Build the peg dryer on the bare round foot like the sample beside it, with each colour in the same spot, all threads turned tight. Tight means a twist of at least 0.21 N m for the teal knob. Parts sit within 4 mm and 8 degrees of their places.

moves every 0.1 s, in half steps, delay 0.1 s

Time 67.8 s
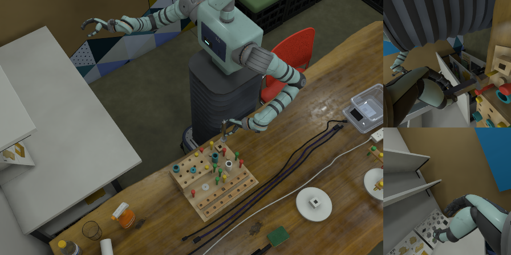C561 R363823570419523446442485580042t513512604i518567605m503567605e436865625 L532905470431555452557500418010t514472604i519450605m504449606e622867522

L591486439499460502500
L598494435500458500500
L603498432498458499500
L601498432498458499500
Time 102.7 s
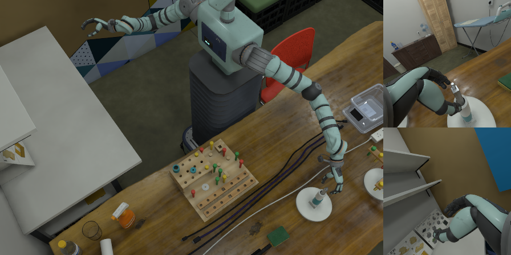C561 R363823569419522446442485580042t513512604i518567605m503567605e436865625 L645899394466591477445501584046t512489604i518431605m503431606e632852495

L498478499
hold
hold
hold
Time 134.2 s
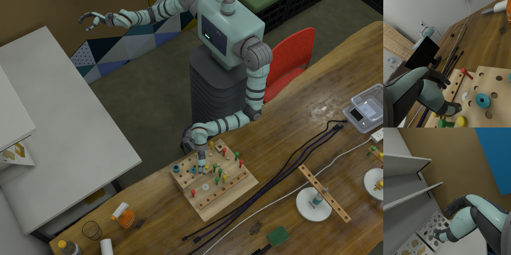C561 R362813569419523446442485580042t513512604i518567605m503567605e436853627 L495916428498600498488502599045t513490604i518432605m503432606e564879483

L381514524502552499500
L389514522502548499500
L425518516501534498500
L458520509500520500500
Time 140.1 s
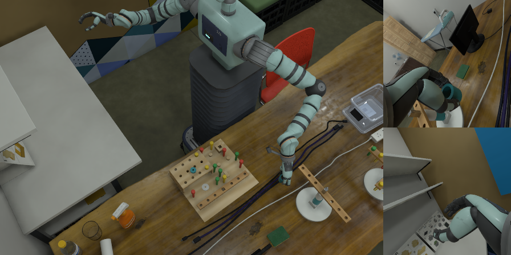C561 R363813569419522446442485580042t513512604i518567605m503567605e436854627 L597896402500600501485499599029t514482604i518441605m504440605e632838488

L622474475498486499500
L620474475499488498500
L616474473501488498500
L609476476501488498500
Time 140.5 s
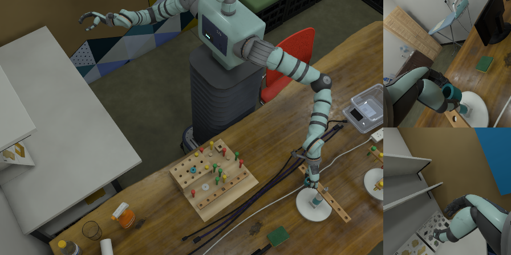C561 R363813569419522446442485580042t513512604i518567605m503567605e436853627 L628890395500600500475500597029t514482604i518441605m504440605e636828488

L578490483498492499500
L546502493498496499500
L520504497
L504498501501498498500
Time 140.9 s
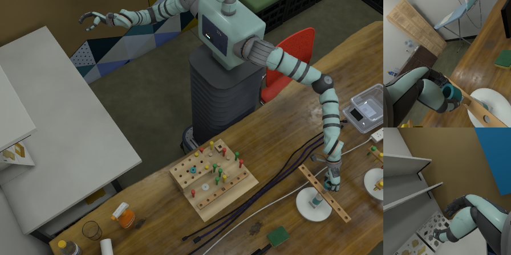C561 R363813569419522446442485580042t513512604i518567605m503567605e436853627 L642889392499600500470500595029t514482604i518441605m504440605e635828486

hold
hold
hold
Lt501483496
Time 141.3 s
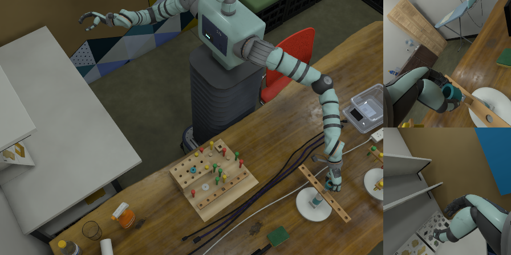C561 R363813569419522446442485580042t513512604i518567605m503567605e436853627 L643889392500600500469500595029t514482604i518441605m504440605e635828486

L498498501
hold
L497496503
hold
L498496501
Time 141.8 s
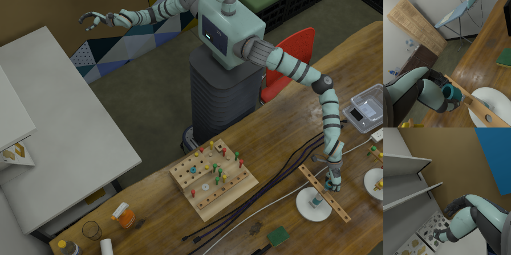C561 R363813569419522446442485580042t513512604i518567605m503567605e436853627 L643889392500600500469500595029t513482604i518441605m504440605e635828486

hold
L498504499
L498516499498500501500
L498524499
L498526499499500502500
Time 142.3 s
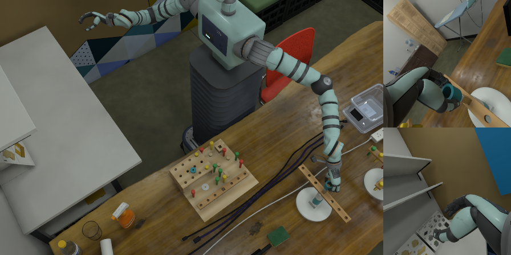C561 R363813569419522446442485580042t513512604i518567605m503567605e436853627 L642891392499600500469500595029t513482604i518441605m504440605e634829486

L498522499499500502500
L498516499
L498510501
hold
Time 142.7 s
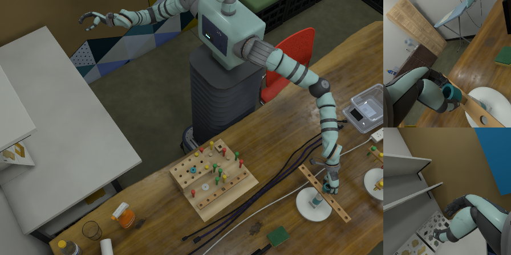C561 R363813569419523446442485580042t513512604i518567605m503567605e436853627 L642897391498600499469500595029t513482604i518441605m504440605e633833485

hold
L499496502
hold
L499508502
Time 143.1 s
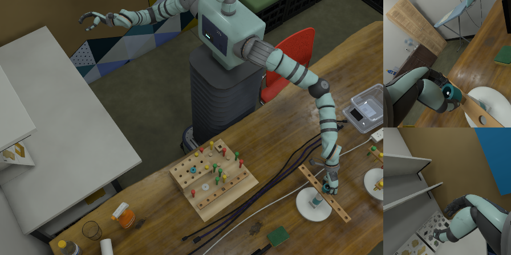C561 R363813569419522446442485580042t513512604i518567605m503567605e436853627 L642898391498600499469500595029t513482604i518441605m504440605e632833485

L499530502
L498538501
L498532501
L500518500
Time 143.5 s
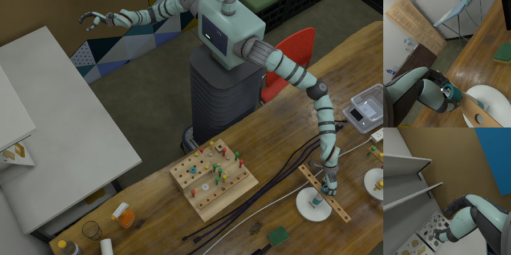C561 R363813569419522446442485580042t513512604i518567605m503567605e436853627 L642903391498600499469500595029t513482604i518441605m504440605e631837484

L499506502
hold
hold
hold
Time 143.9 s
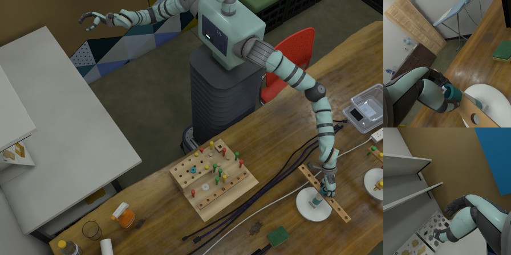C561 R363813569419523446442485580042t513512604i518567605m503567605e436853627 L642906391498600499469500595029t513482604i518441605m504440605e629838483

hold
Lt501487497i499508498m500504499
Lt500496500i500503500m500501500
Lt500501500i500499500m500499500
Lt500501500i500499500m500499500
Lt500501500i500498500m500498500
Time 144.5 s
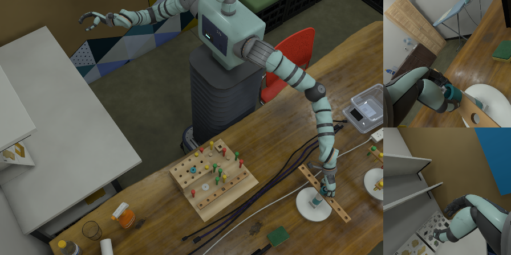C561 R363813569419523446442485580042t513512604i518567605m503567605e436853627 L642906391498600499469500595031t513483605i518440606m503440605e629838483

Lt500502500i500498500m500497500
Lt500505500i500494500m500494500
Lt500506500i500493500m500494500
hold
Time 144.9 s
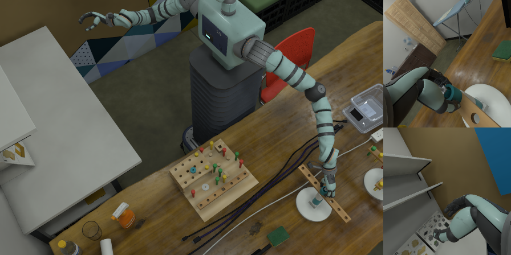C561 R363813569419523446442485580042t513512604i518567605m503567605e436853627 L642906391498600499469500595036t513486605i518437606m503436605e629838483

Li499497500
Lt500501500m500499500
hold
L500492500
L499468502
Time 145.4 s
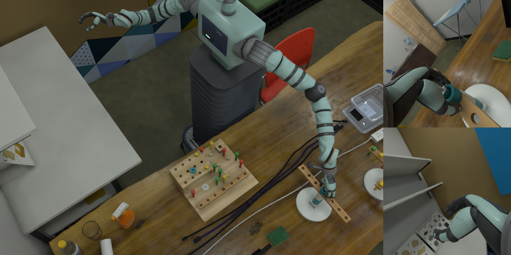C561 R363813569419522446442485580042t513512604i518567605m503567605e436853627 L642906391498600499469500595046t513490605i518431606m503432605e630838483

L495444503
L474442509500504500500
L447454516500510500500
L416484523500514500500
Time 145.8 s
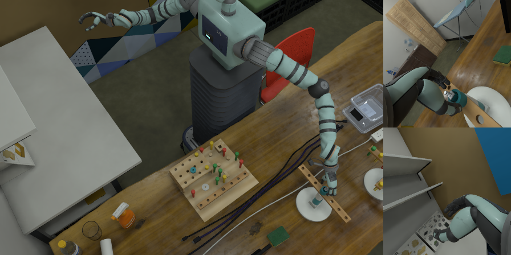C561 R363813569419522446442485580042t513512604i518567605m503567605e436853627 L640898392498600499470500595046t513490605i518431606m503432605e633833486

L392514529500516500500
L380528532500518500500
L378532531502520501500
L380532532502520501500
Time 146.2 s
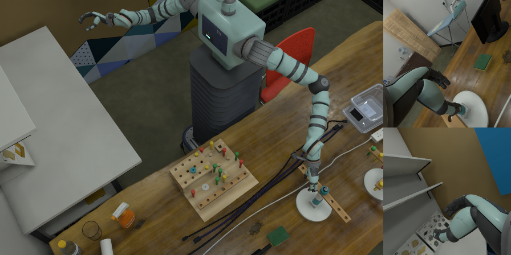C561 R363813569419523446442485580042t513512604i518567605m503567605e436853627 L619899398499600499481501598046t513490605i518431606m503432605e634836490

L380530532500518500500
L380528532500518500500
L380530532502520501500
L380530532501520502500
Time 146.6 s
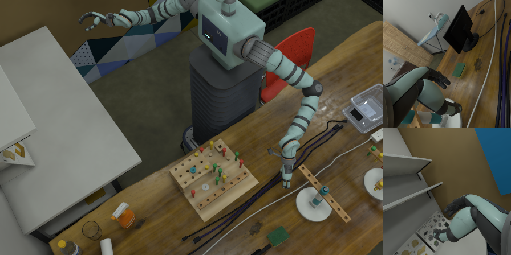C561 R363813569419523446442485580042t513512604i518567605m503567605e436853627 L592906405500600499495501600046t513490605i518431606m503432605e629846491

L381528530501518502500
L383528530500518500500
L382530532500520500500
L382530532502520501500
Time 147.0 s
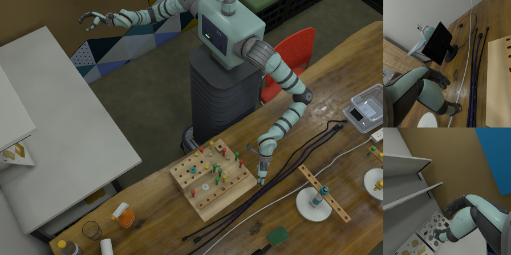C561 R363813569419523446442485580042t513512604i518567605m503567605e436853627 L566913412500600500510501600046t513490605i518431606m503432605e619857489

L383528530502518501500
L385528529500518500500
L396528528500518500500
L425526522500512500500
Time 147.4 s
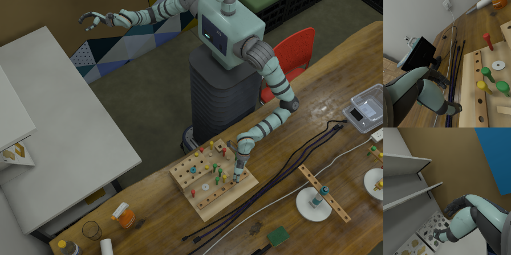C561 R363813569419523446442485580042t513512604i518567605m503567605e436853627 L540920419500600500524500597046t513490605i518431606m503432605e605867486

L459524513499506502500
L484514506
hold
hold
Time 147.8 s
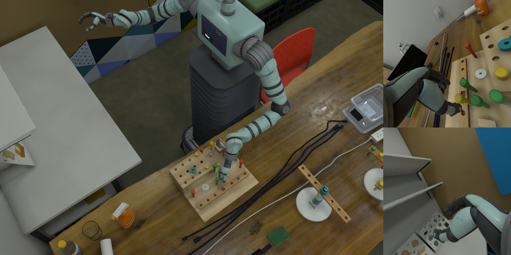C561 R362813569419523446442485580042t513512604i518567605m503567605e436853627 L529926422500600500530500596046t513490605i518431606m503432605e597872486

hold
hold
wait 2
L504498501
hold
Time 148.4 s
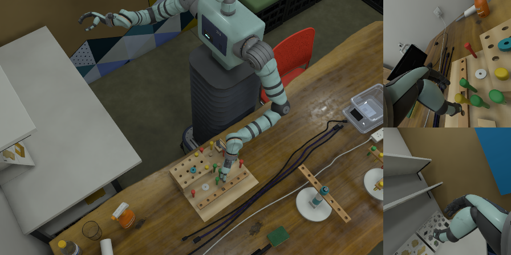C561 R363813569419523446442485580042t513512604i518567605m503567605e436853627 L529926422500600500530500596046t513490605i518431606m503432605e598871486

hold
L502496501
hold
Lt500495500i500505500m500505500
hold
Lt500495500i500505500m500505500
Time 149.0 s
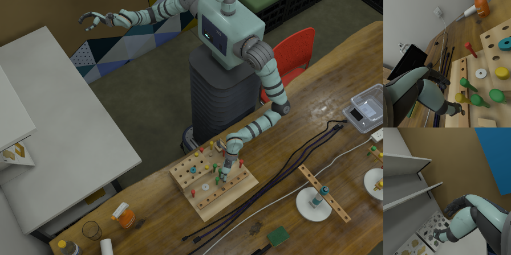C561 R363813569419523446442485580042t513512604i518567605m503567605e436853627 L529926422500600500530500596045t513490605i518432606m503432605e598871486

Lt500495500i500504500m500504500
Lt500498500m500501500
Lt500492499i500506499m500503499
Lt500499500i500502500m500501500
Li501500500
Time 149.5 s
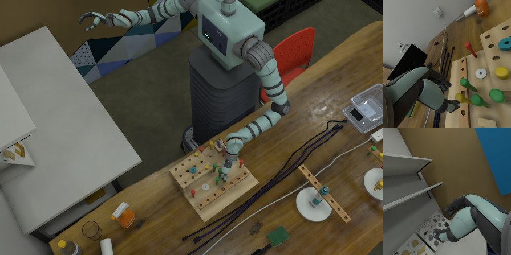C561 R363813569419523446442485580042t513512604i518567605m503567605e436853627 L529926422500600500530500596032t513483605i517439605m503438605e598871486

L502508501t500502500i500498500
L500526500e495500494
L499536502
L502534501
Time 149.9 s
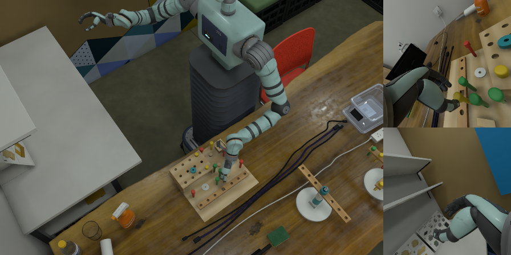C561 R363813569419523446442485580042t513512604i518567605m503567605e436853627 L529929422500600500530500596031t513482604i518439605m503439605e597871485

L502524501
L501510502
hold
hold
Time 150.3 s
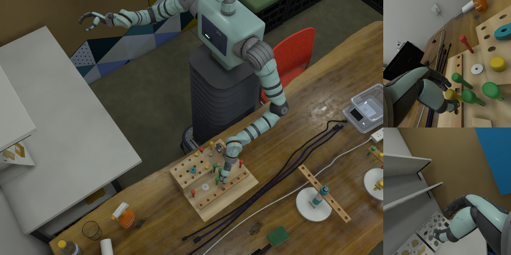C561 R363813569419523446442485580042t513512604i518567605m503567605e436853627 L529934422500600500530500596031t513483604i517439605m503439605e596872485

hold
Lt500495500i500505500m500506500
Lt500489500i500511500m500511500
Lt500497500i500501500m500501500
Lt500493499i500504499m500502499
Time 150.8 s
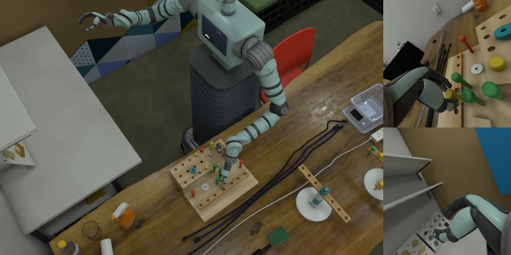C561 R363813569419523446442485580042t513512604i518567605m503567605e436853627 L529934422500600500530500596023t513479604i517443605m503444606e596872486

Lt500498500i500503500m500504500
Lt500497500i500504500m500505500
Lt500502500i500504500m500505500
Lt500497499i500500499m500499499
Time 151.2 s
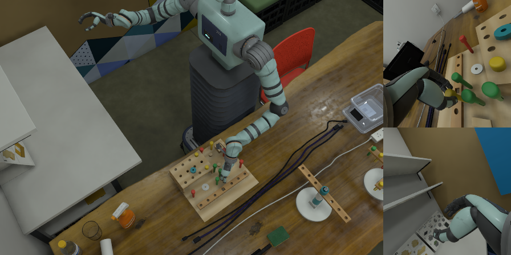C561 R363813569419523446442485580042t513512604i518567605m503567605e436853627 L529934422500600500530500596016t513475604i518447605m503447606e596872486

Lt501492498i500501499m500500499
Lt501487497i500503499m500500499
L500482500t501490497m500502499
L500454500i500506499m500504499
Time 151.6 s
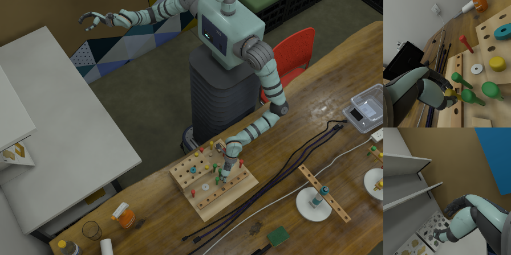C561 R363813569419523446442485580042t513512604i518567605m503567605e436853627 L529934422500600500530500596014t513473604i518447605m503446605e596872486

L502420501t500496499i500505499
L502392501t500495499
L499378502t500494498i499505498e516482480
L495376503t500491497i499505498
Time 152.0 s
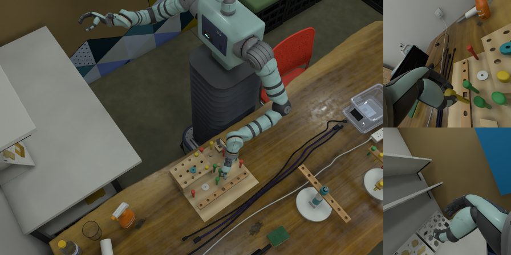C561 R363813569419523446442485580042t513512604i518567605m503567605e436853627 L529919422500600500529501596014t513473604i518448605m503447605e599870485

L482394505502502499500
L460426507502506499500
L432462511500510500500
L405498518500514500500m501504498
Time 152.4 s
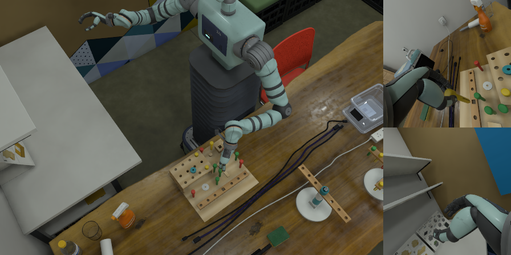C561 R363813569419523446442485580042t513512604i518567605m503567605e436853627 L525897423500600500531500595013t513473604i518448605m503447605e597869479

L391522522500516500500
L383532524500516500500
L381536524499518502500
L380536525499518502500e414502481
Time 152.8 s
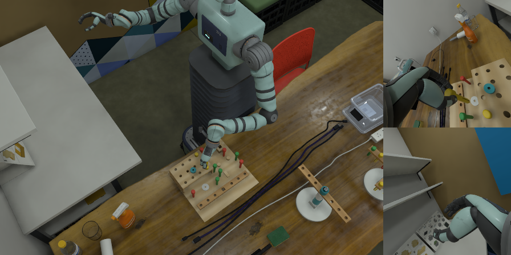C561 R363813569419523446442485580042t513512604i518567605m503567605e436853627 L502901427501600500542499591013t513473604i518448605m503447605e579873475

L383536524499516502500
L387536523499516502500
L406534521499514502500
L438530513499510502500
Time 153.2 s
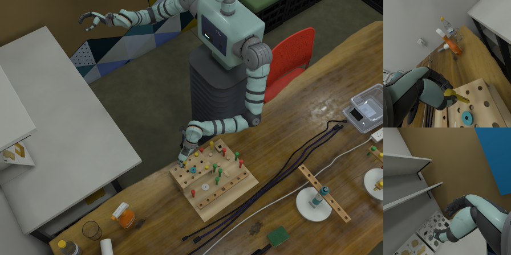C561 R363813569419523446442485580042t513512604i518567605m503567605e436853627 L476909432501600500553500585013t513473604i518448605m503447605e560873472

L469520508
L491508504501502502500
Lt500493499i500504499
Lt499495499i500503499m500503499
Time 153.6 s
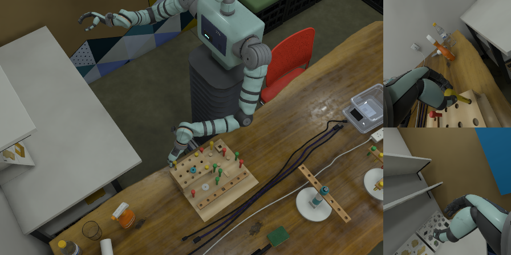C561 R362813569419523446442485580042t513512604i518567605m503567605e436853627 L466914434500600500557500582013t513473604i518448605m503447605e552872472

hold
L502502499498500499500
L502508499494500500500t500494498
L502512501492500500500
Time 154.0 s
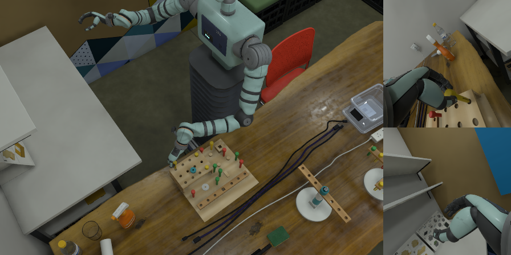C561 R363813569419523446442485580042t513512604i518567605m503567605e436853627 L467914434500600500557500582014t512474604i518448605m503447605e553872472

L502514501496500501500
L502524501
L504538501
L502550499
